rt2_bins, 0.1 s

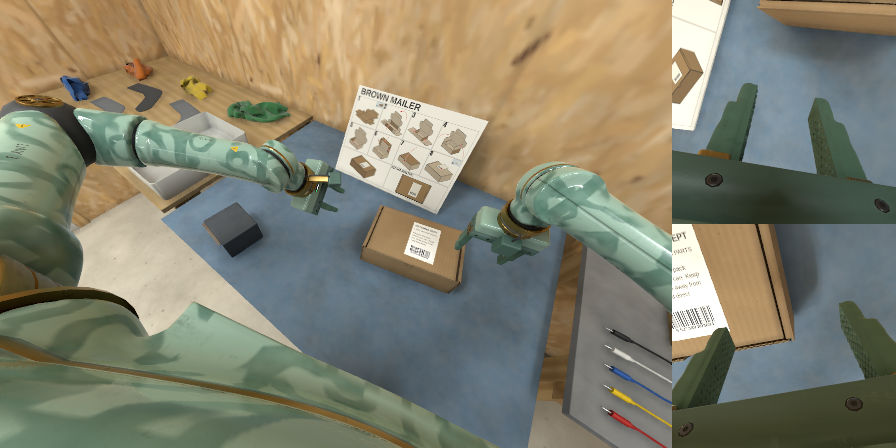R 481 -179 160, 11 1 -99, -3 -100 -1, 80. L 493 175 176, 52 -37 -77, -82 3 -57, 40. Base. Camera 129 28 599, 55 22 -80, 37 -93 0

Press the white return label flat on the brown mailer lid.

0 126 113 131 128 125 128 70 128 128 128 128 128 128 162 128 128 128
